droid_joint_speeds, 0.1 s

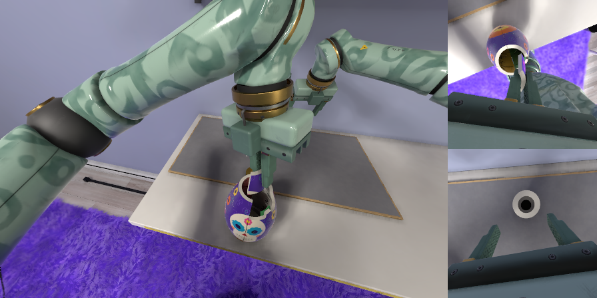R joints 117 45 -103 76 -120 93 14, 654 -341 168, 29 -9 -95, -19 -98 3, 85. L joints 103 -4 -64 98 152 -134 -77, 340 -93 244, -18 -14 -97, -77 -60 23, 7. Torso joints 241. Base. Camera 191 -9 463, 71 -8 -70, -11 -99 0

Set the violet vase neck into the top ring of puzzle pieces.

[-0.07, -0.12, 0.02, -0.37, 0.03, -0.11, -0.13, 0.23, -0.04, -0.10, -0.03, -0.12, 0.17, 0.14, -0.75, 1.00, -0.017, 0.000, 0.000, 0.00]
